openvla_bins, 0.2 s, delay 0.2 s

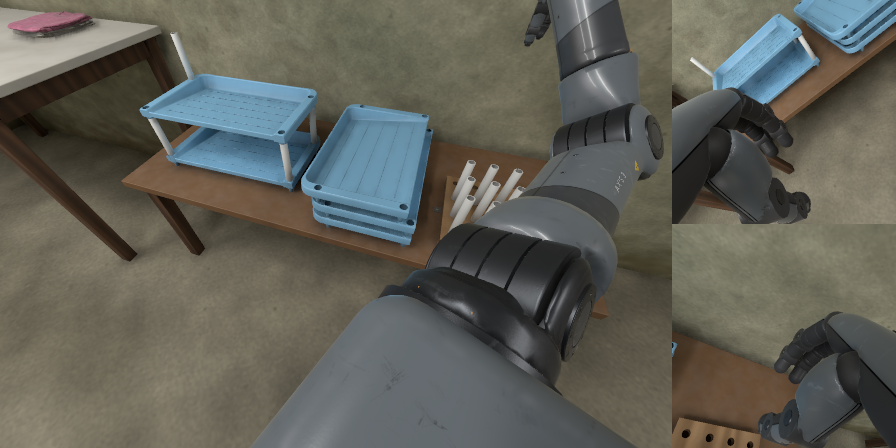R 410 -396 554, -1 64 77, 57 -63 53, 42, tips 17 17 124, 26 76 125, 6 76 124, -13 41 66. L -507 38 223, 0 64 77, -32 73 -61, 47, tips 17 -15 123, 26 -78 124, 6 -79 124, -15 -78 121. Base. Head -50 50. Camera 1129, 0 -64 -77

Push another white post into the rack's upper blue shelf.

127 128 128 128 128 128 113 128 128 128 128 128 128 128 128 128 128 128 128 128 128 128 128 128 128 126 128 128 128 128 128 128 128 128 128 128 128 128 111 128 125 128 128
